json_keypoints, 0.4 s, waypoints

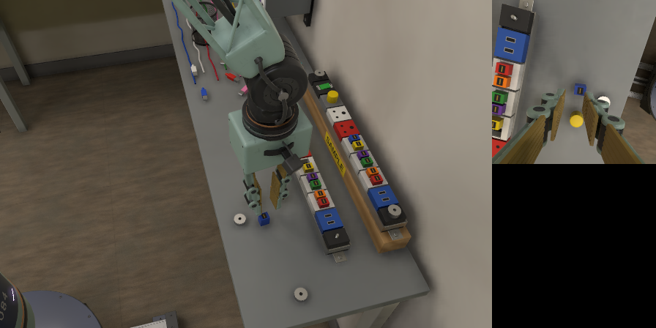R 705 16 64, 2 1 -100, -99 -12 -3, 30. Base. Camera 532 -459 817, 16 60 -78, 97 -25 1
{"arm": {"points": [702.1, 15.0, 183.9, 729.9, 19.1, 64.6, 680.2, 13.3, 63.3]}, "base": [0.0, 0.0, 0.000]}

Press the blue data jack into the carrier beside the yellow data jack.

{"arm": {"points": [697.4, 12.2, 178.6, 722.9, 15.7, 58.7, 673.3, 9.3, 58.4]}, "base": [-0.1, -0.1, 0.000]}
